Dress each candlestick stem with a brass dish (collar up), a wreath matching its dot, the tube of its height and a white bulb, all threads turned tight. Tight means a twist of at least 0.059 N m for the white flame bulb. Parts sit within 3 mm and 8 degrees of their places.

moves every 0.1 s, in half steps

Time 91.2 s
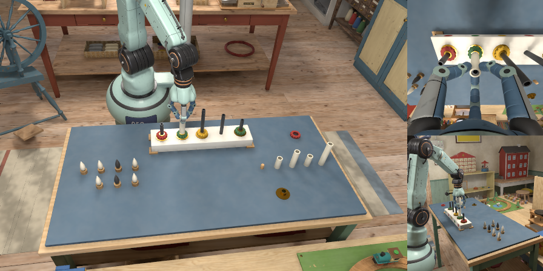C544 R493695471500600500594500465016t500484646i514508646m486508646e443587527

R500502500500496500500t500499500i501500500m499501500
Rt500497500i503501500m497502500
Rt500495499i504502499m496502499
Rt500490500i509505500m491505500
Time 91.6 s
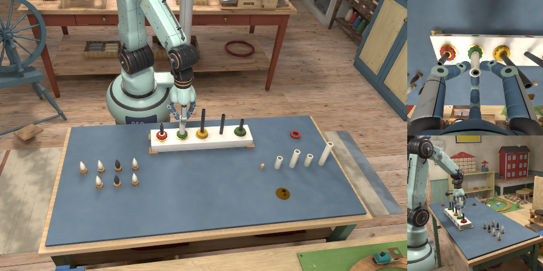C544 R493696471500600500594500466021t500481647i516509647m484509647e443587527

Rt500492500i507504500m493504500
hold
R500496500t500499500i501501500
R500478500
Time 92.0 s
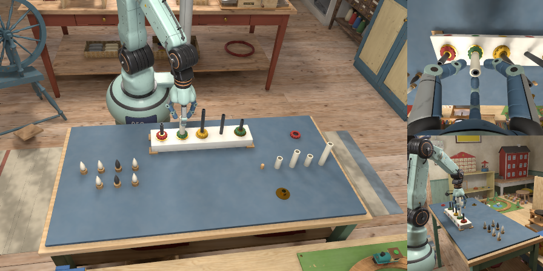C544 R493695471500600500594500466038t500473646i523513646m477513647e443587527

R500458500
R498436500
R498428502500502500500
R500442502
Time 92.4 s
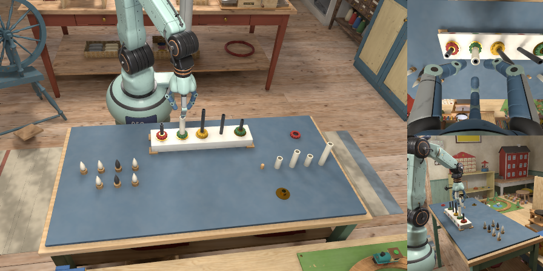C544 R492683471500600499594499466038t500473646i523514646m477513647e439586532

R502462500502502500500
R502482498
hold
hold
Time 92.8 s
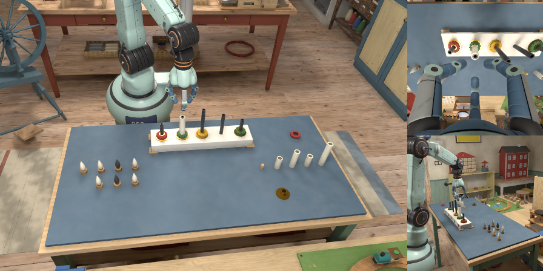C544 R493677471500600500594500465038t500473646i523514646m477513647e438586533

hold
B500501500
B500505500
R500500500 B500510500
B500515500
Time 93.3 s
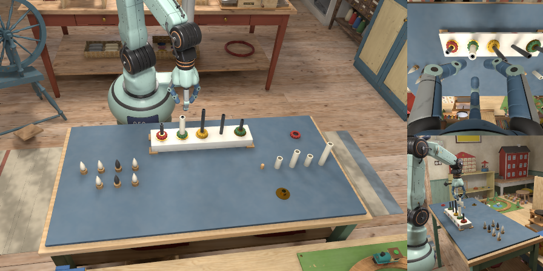C544 R495677471500600500594500465038t500473646i523514646m477513647e440586533

B499519500
B499522501
B500526501
B500529500
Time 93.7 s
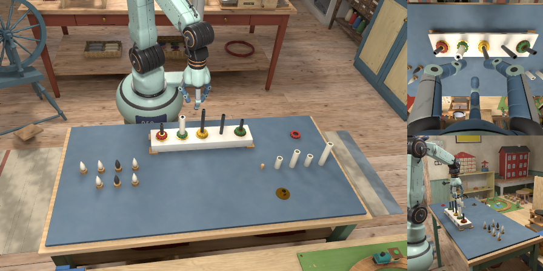C544 R506677473500600500594500465038t500473646i523514646m477513647e450586535

B500532500
B499534501
B499536501
B499537500
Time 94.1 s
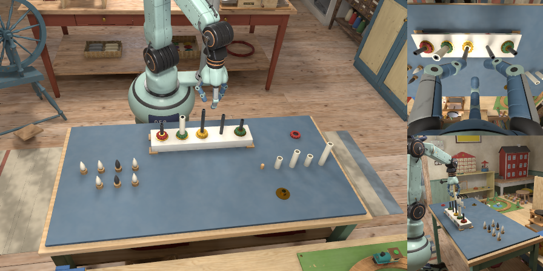C544 R519677476500600500594500465038t500473646i523514646m477513647e465586538

B500537500
B500536501
B499535501
B499534500
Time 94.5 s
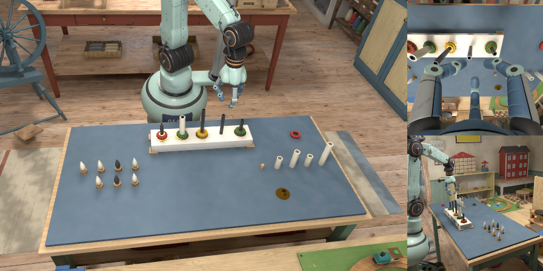C544 R537678479500600500594500465038t500473646i523514646m477513647e481586541

B500532500
B500530501
B500526501
B499523500
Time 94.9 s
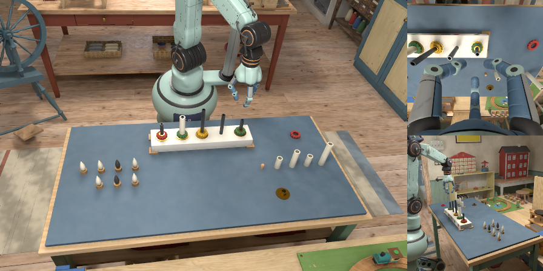C544 R550678482500600500594500465038t500473646i523514646m477513647e494586543

B499519500
B500515500
B500511500
B500506500
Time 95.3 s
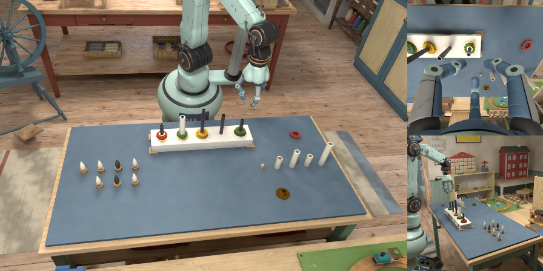C544 R556678483500600500594500465038t500473646i523514646m477513647e500586544

hold
hold
hold
hold
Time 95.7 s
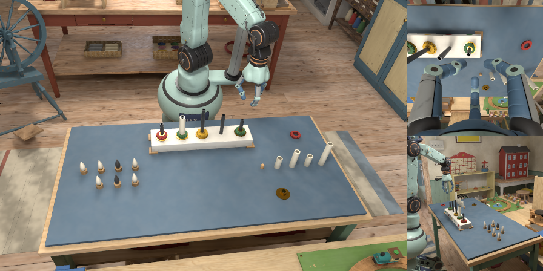C544 R555677483500600500594500465038t500473646i523514646m477513647e501586544

R510490490
R519482475
R534500447
R547526420
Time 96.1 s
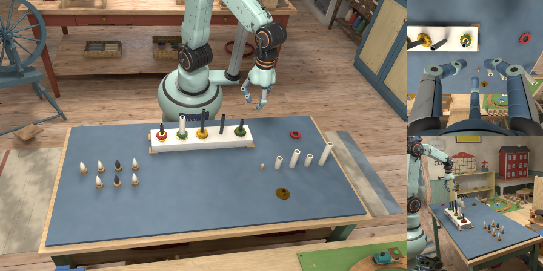C544 R561677474500600500594500465038t500473646i523514646m477513647e505587539

R552542404
R548546400
R546548400
R544550398
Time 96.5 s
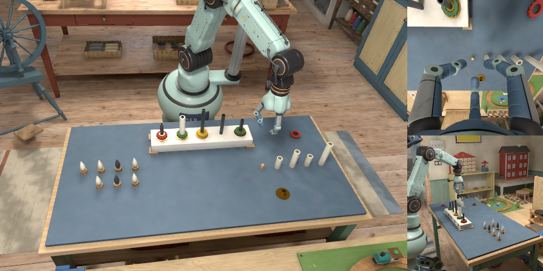C544 R572687452500600501594500465038t500473646i523514646m477513647e520595520

R544552396
R542554394
R540556396
R538560398
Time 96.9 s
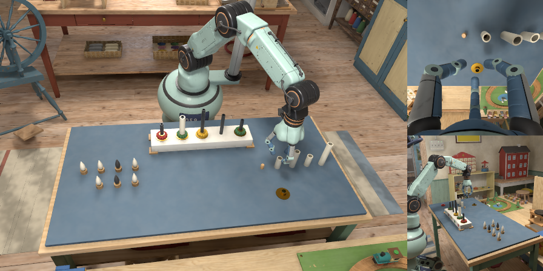C544 R581699430500600501594501465038t500473646i523514646m477513647e532611501

R534568405
R529572415498502500500
R520564443
R509550472
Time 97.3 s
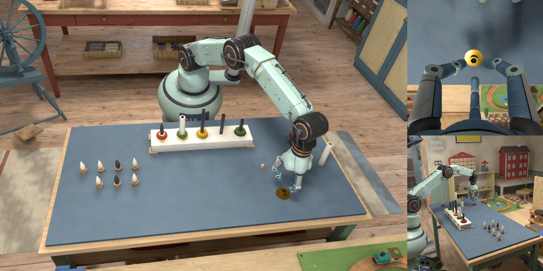C544 R586713414500600501593501464038t500473646i523514646m477513647e541632487

R504528488
hold
hold
hold
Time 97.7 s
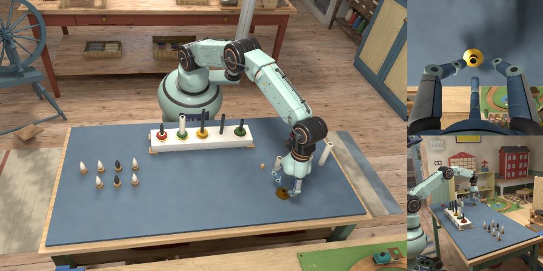C544 R586716414500600501593500464038t500473646i523514646m477513647e542635485

R496514502
R494528502
R496532502
R498530502t500506500i495497500m505497500
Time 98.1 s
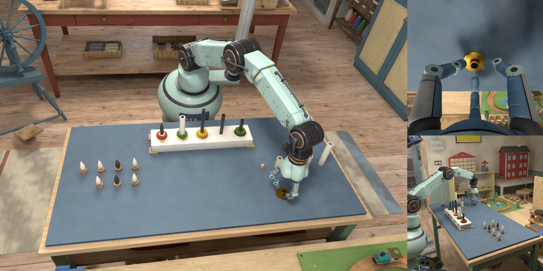C544 R586720414500600500593500464038t500473646i523514646m477513647e541635485

R500526502t500512500i490494500m510494500
R500518500t500507500i495497500m505497500
R500510500t500504499i495497498m506497498
Rt500506496i491495495m509495495
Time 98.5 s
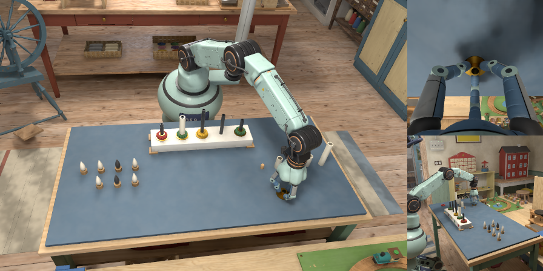C544 R586725414500600501593500464020t500482646i516509646m484509646e542636485

Rt500511495i486492493m514492493
hold
hold
hold
R500496500
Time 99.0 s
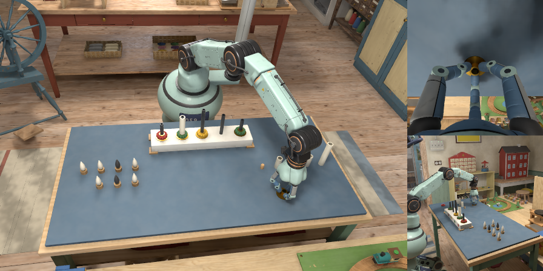C544 R586725414500600500593500464016t500484645i514508645m486508645e542636485

R498480502
R494462508
R481444527
R464428547
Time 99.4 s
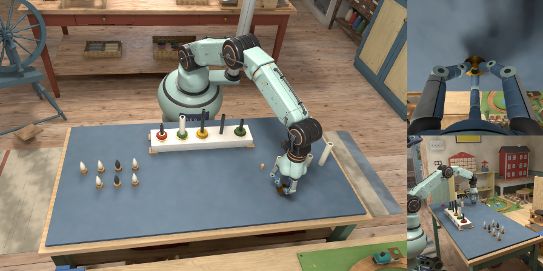C544 R584717417500600500593500464016t500484645i514508645m486508645e539630488

R449426566
R439434576500500500500
R431440581
R427444581
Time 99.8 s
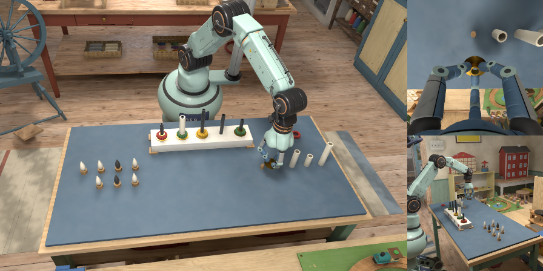C544 R571702433501600499593499464016t500484645i514508645m486508645e528608502

R421446579
R419450575
R417454575
R413458574
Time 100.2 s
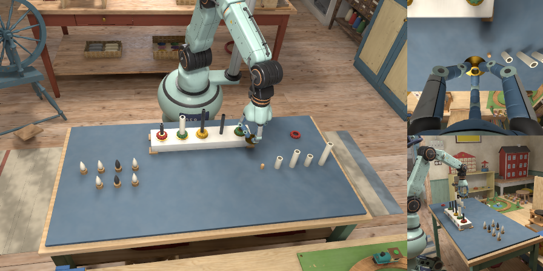C544 R553691450501600499593499465016t500484645i514508645m486508645e515594521

R409462574
R413472572
R431490567
R452504558
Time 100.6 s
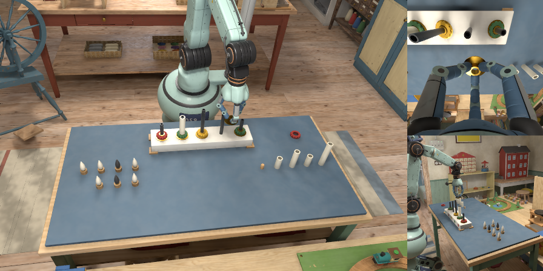C544 R536685465501600499593499464016t500484645i514508645m486508645e505587539

R476510541
R491508520
R498504508
hold
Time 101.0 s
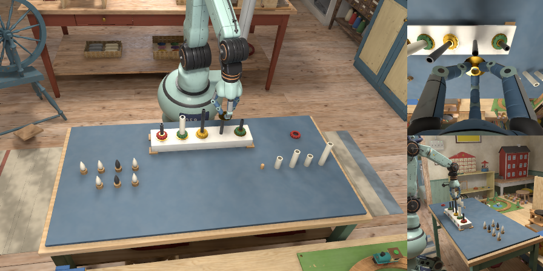C544 R532687471500600500593500464016t500484645i514508645m486508645e503586544

R500500500
hold
R500500500
R498502510
R497504520
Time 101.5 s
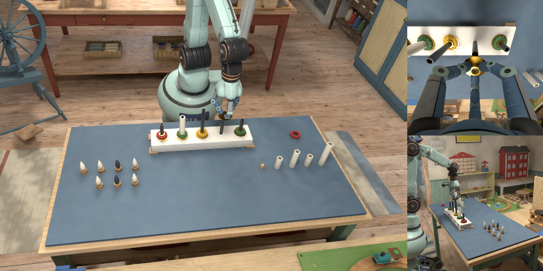C544 R532687472500600500593500464016t500484645i514508645m486508645e503586545

R497504524
R497506524
R499508516
R498508508
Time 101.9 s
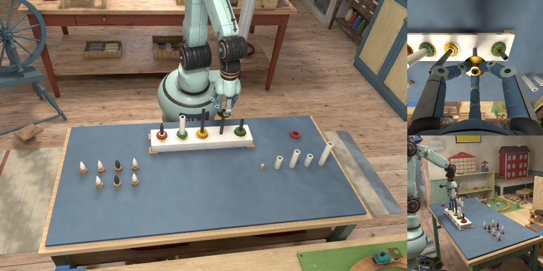C544 R531688477500600500593500464016t500484645i514508645m486508645e501586548

R500504502
R500502500
hold
hold
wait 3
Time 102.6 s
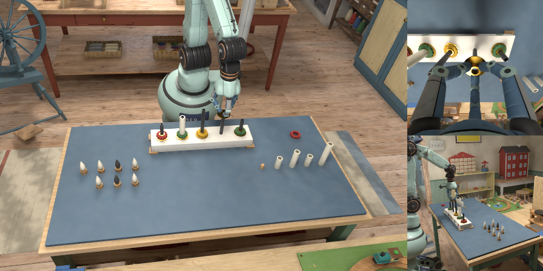C544 R531689477500600500593500464016t500484645i514508645m486508645e501586548

R500504500m511492494
R500508500
R500510500
R500510502
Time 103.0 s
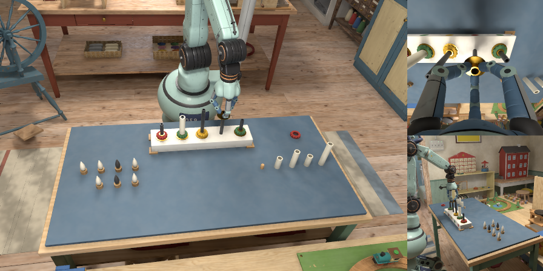C544 R531691477500600500593500464016t500484646i513508645m486507645e502586547

hold
hold
hold
R500520498
R500542498
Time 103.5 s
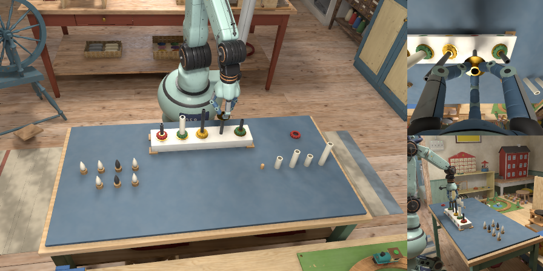C544 R531693477500600500593500464016t500484646i513508645m486507645e502586546

R500556500
R500562500
R500564500
R498562500
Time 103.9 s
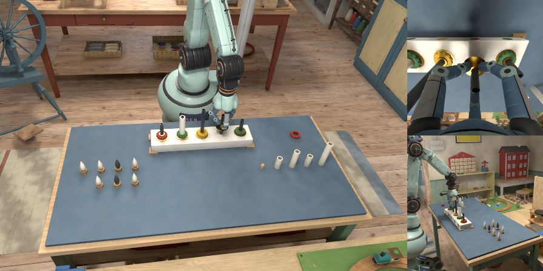C544 R531707477500600500594500465016t500484646i513508645m486507645e505587538

R498548500
R500530500t500507497i492494496m509495496
R500514500498498500500t500502499i497498499m503498499
R500504500498496500500t500499500i501501500m499500500
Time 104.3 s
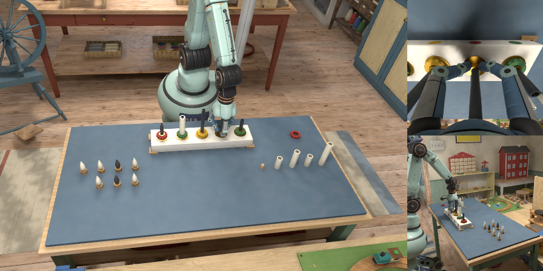C544 R531714477500600500594500465017t500483646i514508645m486508646e507589533

Rt500497500i502502500m497501500
Rt500495500i504503500m496502500
Rt500491500i508505500m492505500
Ri507504501
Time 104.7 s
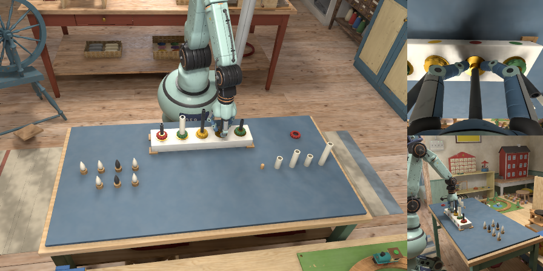C544 R531714477500600500594500466024t500479646i517510645m483509646e507589533

Rt500496501
R500494500m498502501
R500474500
R500450500
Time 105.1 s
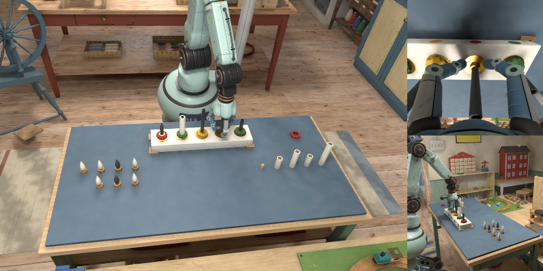C544 R531712477500600500594500466037t500473647i523513646m476513647e507588535

R500430500
R500420500t500492500i507504500m494504500
R500416502t500489500i509505500m492505500
R508422502t500491500
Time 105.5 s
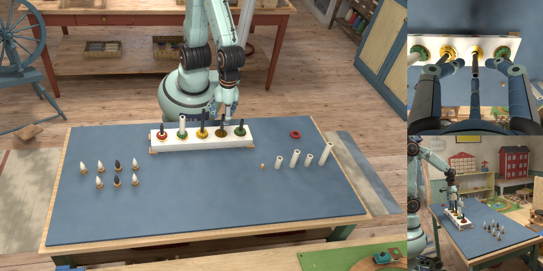C544 R531695477500600499594500466049t500467647i527516646m472516647e502586546

R536442507
R566466509502500500500
R595490514
R611506518
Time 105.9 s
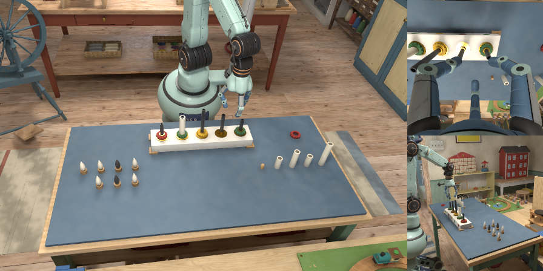C544 R544686480500600500594500466057t500463647i531518646m468518647e501586545

R617518519
R617524519
R617528519
R615532517500502498500
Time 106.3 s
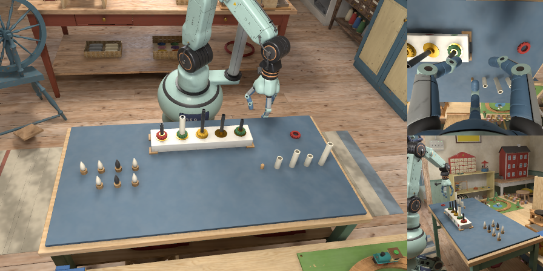C544 R570691484499600500594501466057t500463647i532518646m468518647e511589534

R615536517
R613540518
R609548518
R605556518
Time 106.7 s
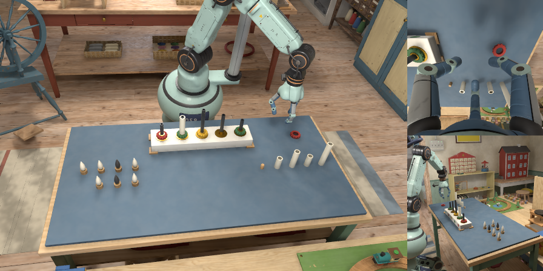C544 R592698487499600499594501465057t500463647i532518646m468518647e528595526

R595566514
R578572511
R548564506
R520548503500502498500
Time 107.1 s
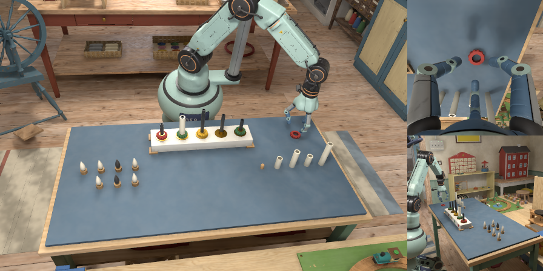C544 R611713490499600500594501465057t500463647i532518646m468518647e544604521

R504526500
hold
hold
R500516500
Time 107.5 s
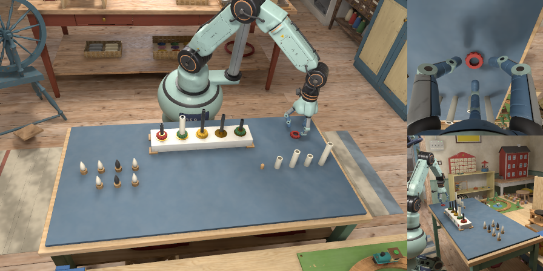C544 R612716491500600500593500465057t500463647i532518646m468518647e545605520

R498530498
R498534498
R500528498t500507500i495497500m505497500
R500524500t500513500i490494500m511494500
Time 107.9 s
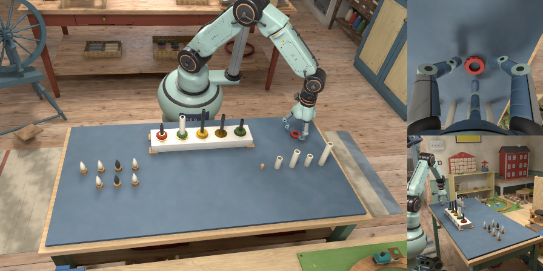C544 R612722490500600500594500465057t500463647i532518646m468518647e548608518

R500518500t500512500i490494500m511494500
Rt500503499i497498499m504498499
Rt500505498i493496498m507496497
Rt500509496i488493495m512493494
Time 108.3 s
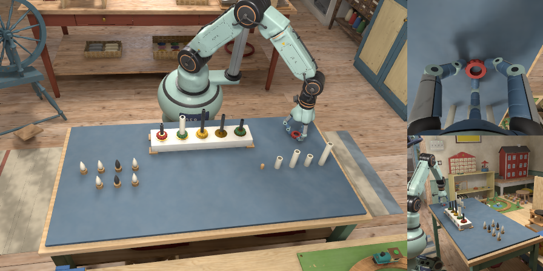C544 R612725490500600500594500465038t500474646i524514646m477514646e549609518

Rt500511496i486493495m514492494
hold
hold
R498480500
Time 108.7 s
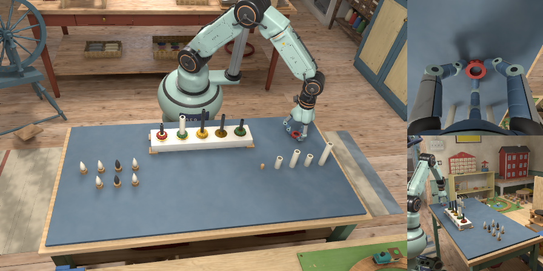C544 R611725490500600500594500465037t500475646i523513646m477514646e549609518

R490458498
R466436495
R440422490
R417422487
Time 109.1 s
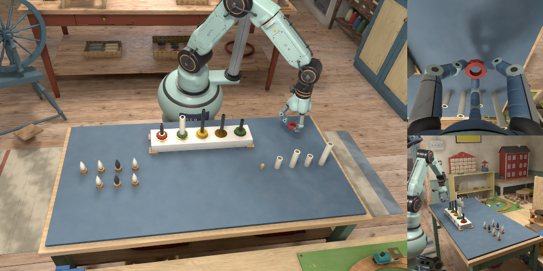C544 R602710489500600499594499465037t500475646i523513646m477514646e539601521

R403428484502500500500
R395438484
R389444482
R385448481
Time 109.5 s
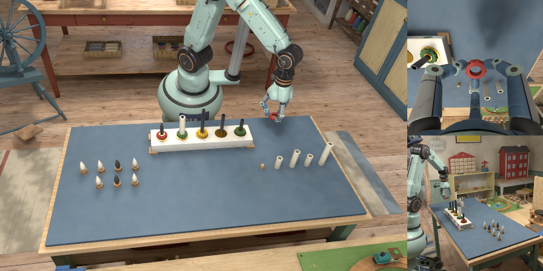C544 R579696485501600500593499465037t500475646i523513646m477514646e519592529

R383452481
R385458481
R383460481
R381466481
